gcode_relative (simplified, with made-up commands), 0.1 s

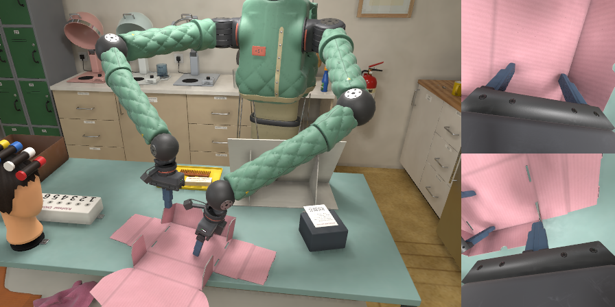R 830 -189 976, 7 0 -100, -10 -99 0, 0. L 888 -40 897, -3 -31 -95, -100 9 0, 89. Base. Camera 1652 297 1638, -85 -27 -45, -30 95 0

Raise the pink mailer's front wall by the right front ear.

T1 G91 G1 X5.8 Y-0.1 Z-2.3
